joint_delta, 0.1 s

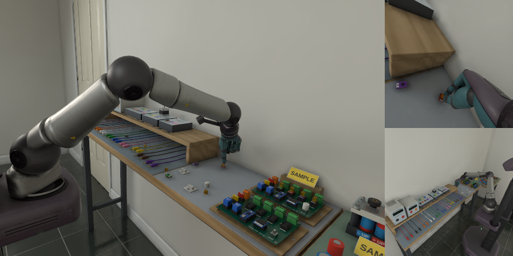R joints 53 52 50 72 -8 45 -53, 652 -166 38, 2 2 -100, 85 53 3, 0, tips 14 39 125, 17 50 125, 6 44 71, -10 40 63, -21 39 57. Torso joints 536. Base. Camera -24 -720 375, 65 72 -24, 75 -66 6

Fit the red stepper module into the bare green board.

Rt501505499i500498500m500500501r500500502l500500502 B500500500
